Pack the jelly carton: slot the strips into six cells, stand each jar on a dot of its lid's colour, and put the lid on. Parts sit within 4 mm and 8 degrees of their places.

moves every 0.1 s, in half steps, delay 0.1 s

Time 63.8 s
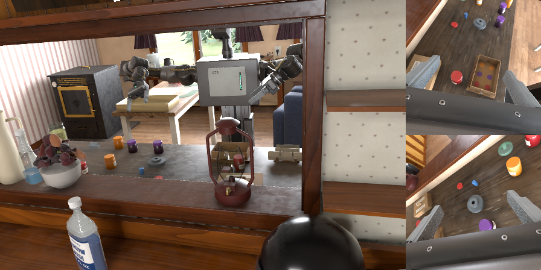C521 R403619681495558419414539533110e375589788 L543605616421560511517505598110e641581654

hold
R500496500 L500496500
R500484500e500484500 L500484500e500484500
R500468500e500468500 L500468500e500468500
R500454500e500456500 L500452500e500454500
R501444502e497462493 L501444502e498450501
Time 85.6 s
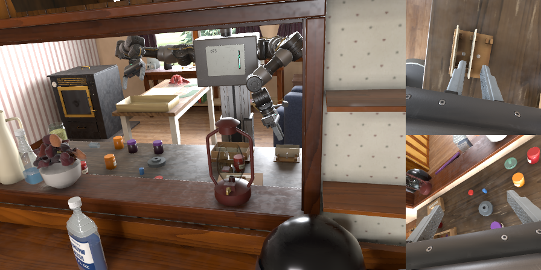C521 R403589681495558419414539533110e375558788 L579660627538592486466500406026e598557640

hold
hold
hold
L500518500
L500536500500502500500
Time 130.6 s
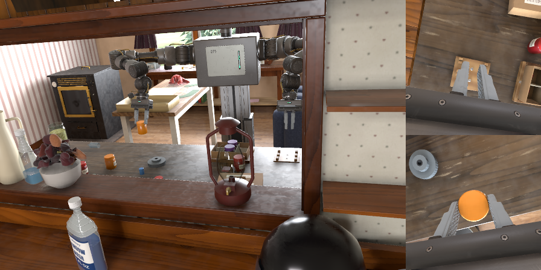C521 R406646689486592462406500534048e372567754 L585645617487590459405500530016e649557658

R623504456499472498500e540484359
R625502455499472498500e553480358
R624502458499472498500e569482355
R624502458500470500500e580486361
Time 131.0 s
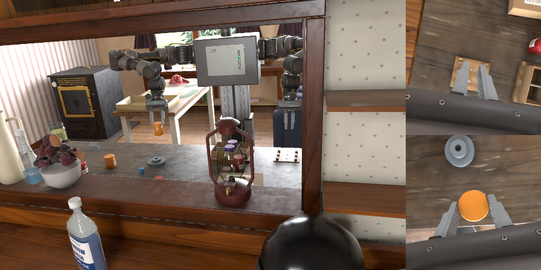C521 R429647681494592460401500516048e379564727 L585645616487590459405500530016e649557658

R624500458500472500500e591478370
R624502458500472500500e596472382
R622502459500472500500e601480393
R622502459500472500500e596490411
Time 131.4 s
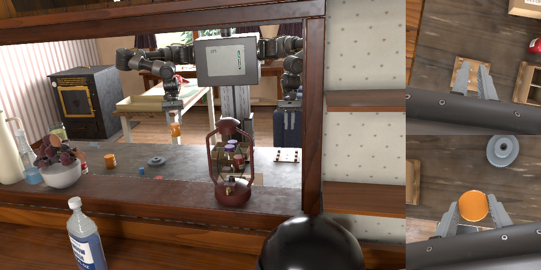C521 R453648672501592460400500497048e397560701 L585645616487590459405500530016e649557658

R622502459499472498500e595504423
R622504459499472498500e594510432
R624502458500472500500e593510439
R622502459500472500500e593510448
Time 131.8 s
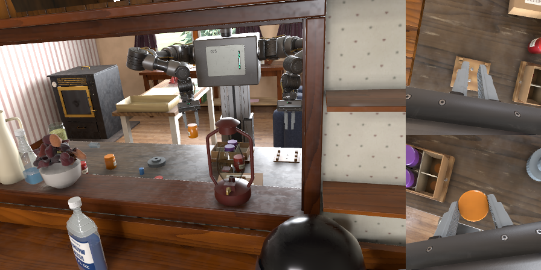C521 R476649664508592461402500479048e415559685 L585645616487590459405500530016e649557658

R616502461499472498500e584512458
R608500463499474498500e575512466
R593500467499478498500e565512473
R573502476500484500500e555510480
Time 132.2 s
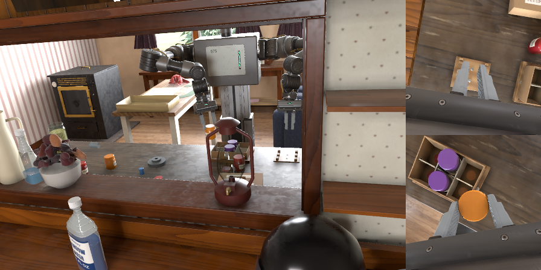C521 R499650657515592463408500462048e432561676 L586645616487590459405500530016e649557658

R543500487498490501500e534502489
hold
hold
hold
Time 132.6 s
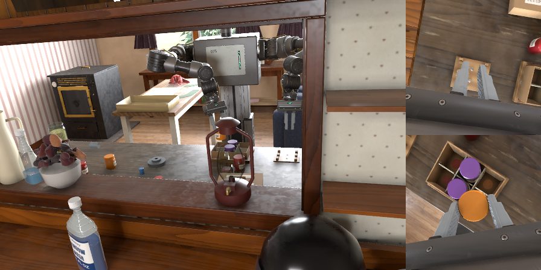C521 R509650653518592464411500454048e440563674 L586645616487590459405500530016e649557658

hold
hold
R500512500
R500524500501500497500
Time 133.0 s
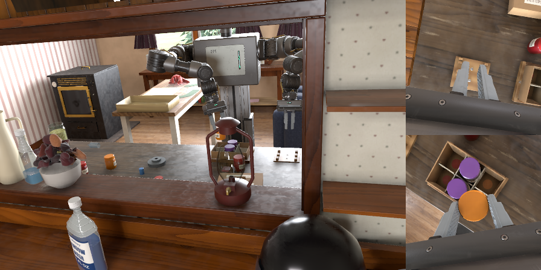C521 R508650654518592464411500454048e440563674 L585645617487590459405500530016e649557658

R500538500
R498542501
R498542501
R500536500
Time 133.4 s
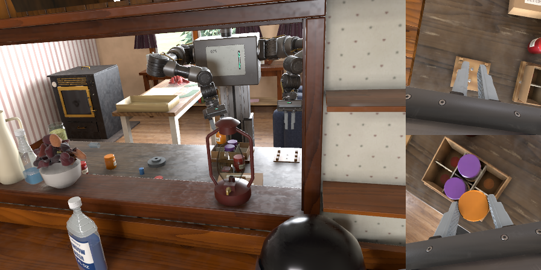C521 R509656653519592465411501454048e439568674 L585645617487590459405500530016e649557658

R501536502
R501540502
R498542501
R498538501
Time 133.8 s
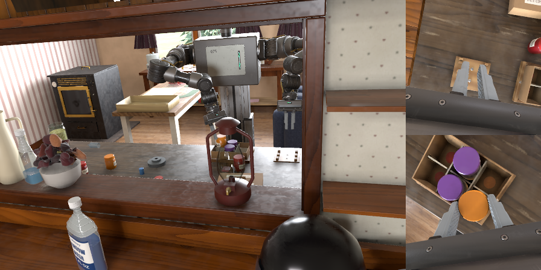C521 R509664653519592465411501454048e439575674 L586645617487590459405500530016e649557658

R498528501
R501516502
R501508502
hold
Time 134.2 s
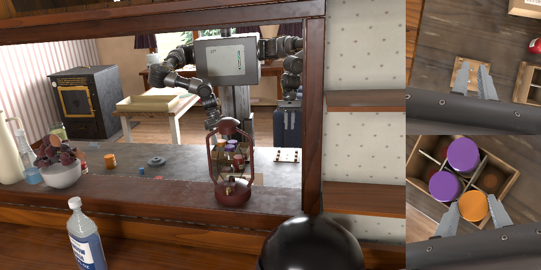C521 R509670653519592465411501454048e439581674 L585645616487590459405500530016e649557658

hold
hold
R500502500500500500510
hold
hold
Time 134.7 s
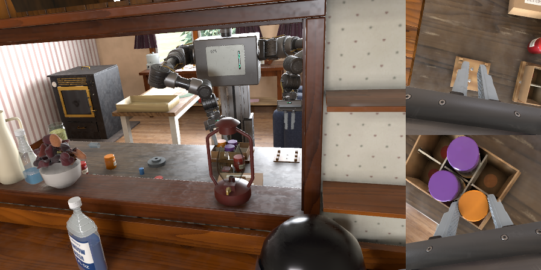C521 R509670653519591464411501454048e439581674 L585645617487590459405500530016e649557658

hold
R500496500
R500474500
R500448500e505450498
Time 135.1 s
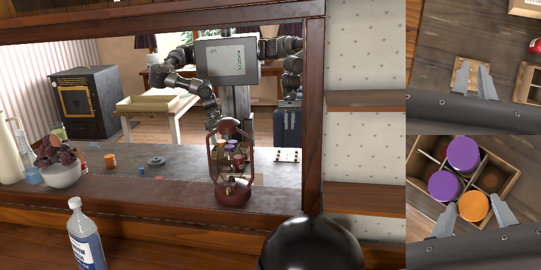C521 R509669653519592464411501454058e439580674 L585645616487590459405500530016e649557658

R500418500
R500398500
R501388502
R499394503
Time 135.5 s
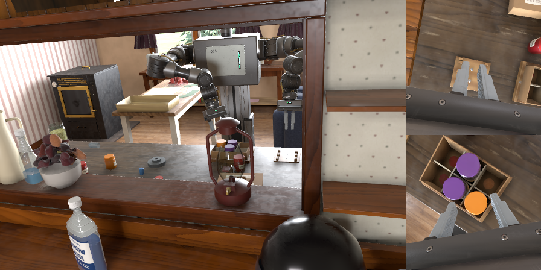C521 R509654653519591464411501454058e439569674 L586645616487590459405500530016e649557658

R498412501
R499436498
R500466500
R500486500
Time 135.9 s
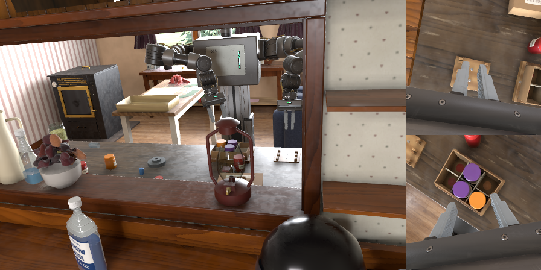C521 R509639653519591464411501454058e438555675 L585645617487590459405500530016e649557658

hold
hold
B500500501
B500500507
B500500520
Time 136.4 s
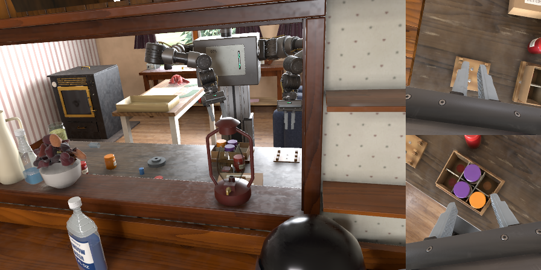C521 R509638653519591464411501454058e438553675 L586645617487590459405500530016e649557659

R502500499 B500500535
L504500500 B500500549
R507500501 L507500501 B500500560
B500500568
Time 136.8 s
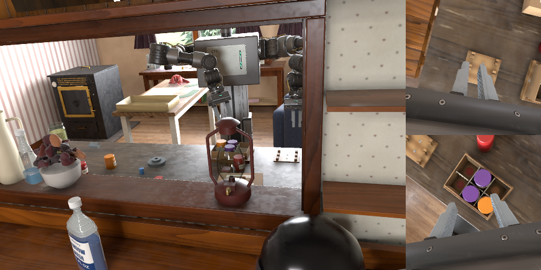C521 R518638651522591466415501447058e447554667 L598645622491590458402500522016e658557669

L503500503 B500500574
R500498500 B500500577
B500500578
B500500573
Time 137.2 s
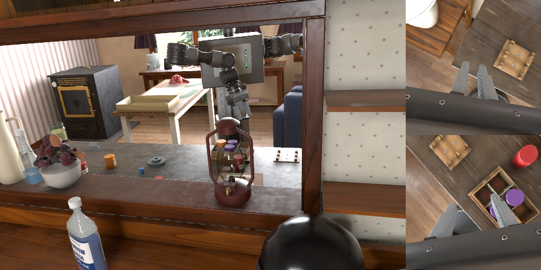C521 R543638651529592472429501430058e470554651 L628645639500590457400500501016e676557698

B500500567
R498500501 B500500559
L496498500 B500500549
B500500534
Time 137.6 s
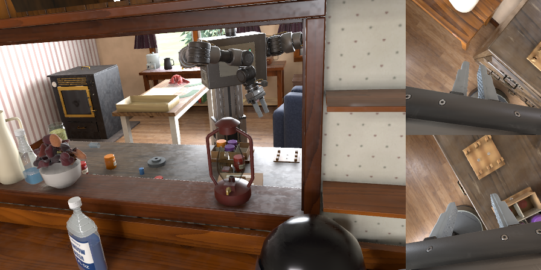C521 R566638655534592478444501417058e494553641 L651645660508590457402500481016e687557728

B500500520
R495500498 L496498495
hold
hold
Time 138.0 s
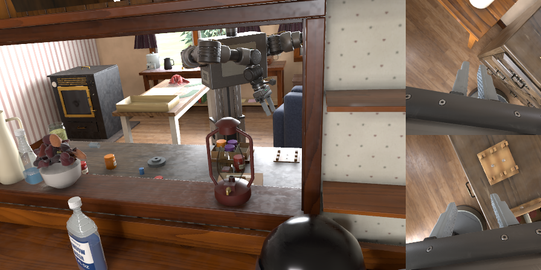C521 R574638658535592480450500414058e503553639 L658645669511590458403500474016e689557738

hold
hold
hold
L500500500
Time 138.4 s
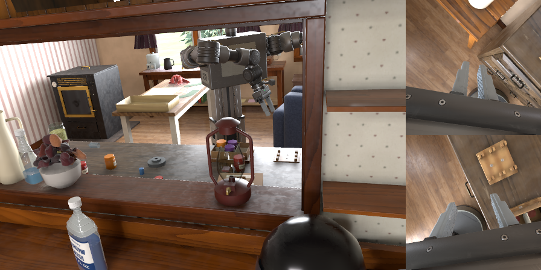C521 R573638658535591480450501414058e502554638 L658645668511590458403500474016e689557737

hold
hold
hold
hold
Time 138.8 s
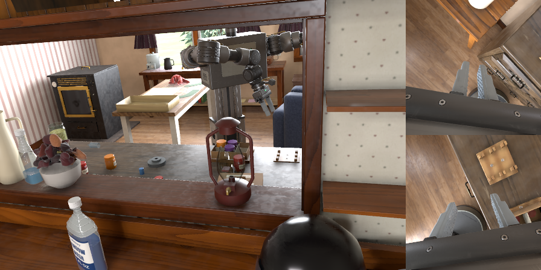C521 R573638658535591480450501414058e502554638 L658645668511590458403500474016e689557737

R473502499505506496500
R443504495509512490500
R406508492513518485500
R387510487516520482518
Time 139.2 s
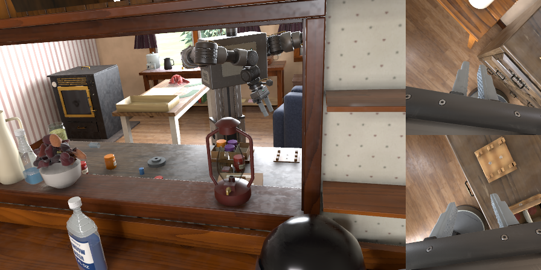C521 R569638657537591481447504416058e496555637 L658645668511590458403500474016e689557737

R376512488518522481500
R379510489519522483500e318540509
R381510490519524485500e318536529
R380510490518524486500
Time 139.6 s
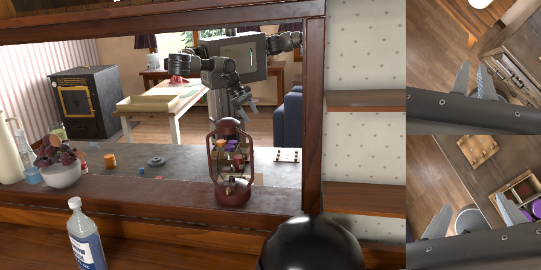C521 R547640655545588485437520425076e465562635 L657645668511590458403500474016e689557737

R379510489517524488500
R374508488517522488500
R374510488517522490500
R376510488516524493500e355516611
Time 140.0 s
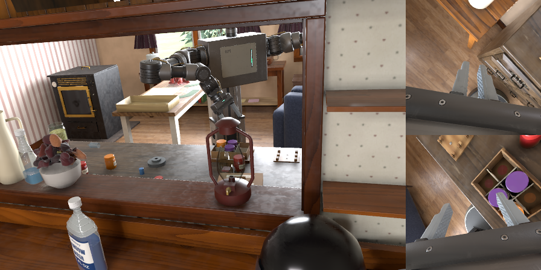C521 R524642652551585488428534439076e430570646 L658645668511590458403500474016e689557738

R378510487515524495500e374506615
R378510487514524496500
R376510488514522498500
R376508488514522498500
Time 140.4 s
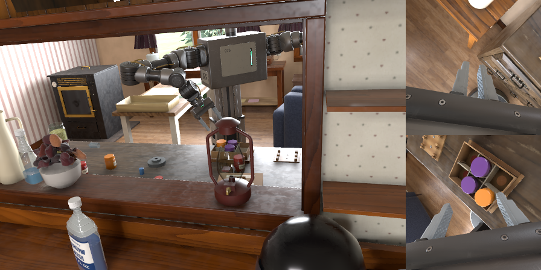C521 R500644650553584488422543455076e404572669 L658645668511590458403500474016e689557737

R373508487515522500500
R373510487514524502500
R376510488512524503500
R374510488511524506500
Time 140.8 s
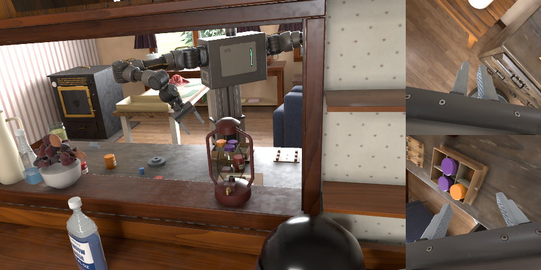C521 R476645647552585489417547471076e391573690 L657645668511590458403500474016e689557737

R376510488510522507500e477506567
R373510487510522509500e482508554
R373510487510522509500
R373510487509522511500
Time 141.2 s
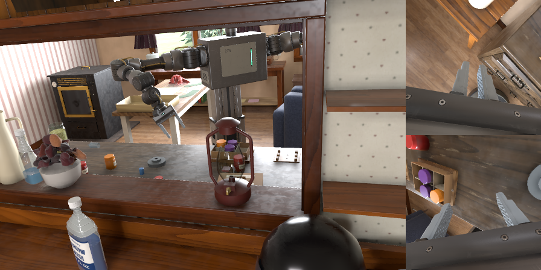C521 R452647645547588488412545487076e386574704 L658645668511590458403500474016e689557737

R373512487508522514500
R373510487507522515500
R369510486507524515500e497502512
R372510487505524515500
